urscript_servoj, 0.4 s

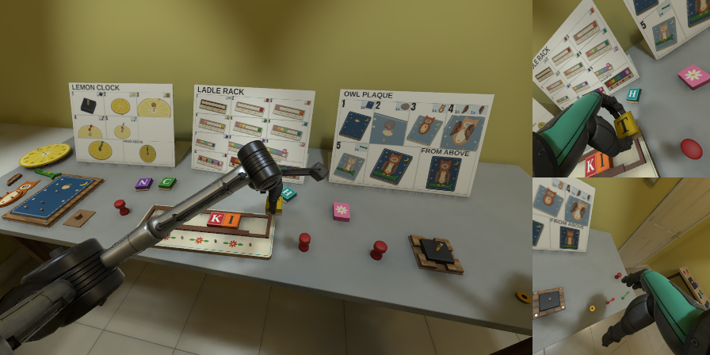R joints 115 90 -85 126 -114 101 -106, 421 -411 270, -1 0 -100, 69 -72 -1, 96, tips 15 -12 123, 21 106 124, 4 106 125, -13 107 122, -28 104 102. L joints 51 28 -49 109 21 -94 57, 538 87 89, 1 0 -100, -99 -11 -1, 40, tips 15 -20 124, 24 -74 125, 6 -75 125, -10 -41 57, -22 -41 51. Torso joints 232. Base. Head 11 32. Camera 149 18 494, 75 17 -63, 20 -98 -3
servoj([2.0104, 1.5778, -1.4900, 2.1964, -1.9883, 1.7541, -1.8472]) # right
rq_move(0) # right
set_thumb([0.015, -0.012, 0.123]) # right
set_index([0.021, 0.106, 0.124]) # right
set_middle([0.004, 0.106, 0.125]) # right
set_ring([-0.013, 0.107, 0.122]) # right
set_little([-0.028, 0.104, 0.102]) # right
servoj([0.8978, 0.4965, -0.8498, 1.9098, 0.3615, -1.6415, 0.9895]) # left
rq_move(150) # left
set_thumb([0.015, -0.020, 0.124]) # left
set_index([0.024, -0.074, 0.125]) # left
set_middle([0.006, -0.075, 0.125]) # left
set_ring([-0.010, -0.041, 0.057]) # left
set_little([-0.022, -0.041, 0.051]) # left
set_torso([0.232])
set_base([0.000, 0.000, 0.0000])
set_head([0.1992, 0.5507])

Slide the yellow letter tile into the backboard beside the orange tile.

servoj([2.0097, 1.5773, -1.4908, 2.1955, -1.9899, 1.7534, -1.8476]) # right
servoj([0.7766, 0.6521, -0.8163, 2.0264, 0.3964, -1.5522, 0.9628]) # left
rq_move(189) # left
set_thumb([0.016, -0.031, 0.122]) # left
set_index([0.024, -0.068, 0.124]) # left
set_middle([0.006, -0.070, 0.124]) # left
set_ring([-0.010, -0.042, 0.056]) # left
set_little([-0.021, -0.041, 0.051]) # left
set_base([0.000, 0.000, -0.0002])
set_head([0.2008, 0.5491])
